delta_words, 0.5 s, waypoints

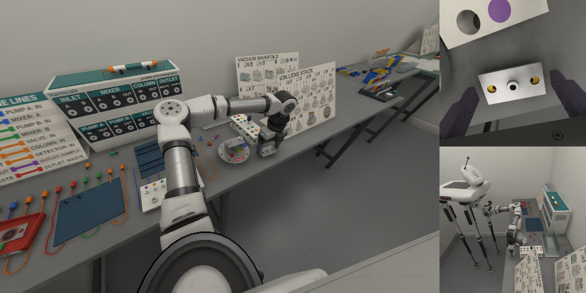R 214 473 448, 0 100 -1, 91 0 41, 89. Base. Camera 505, 0 72 70, 100 0 0

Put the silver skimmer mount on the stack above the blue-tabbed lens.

R down 13 tipaway 0 close 40
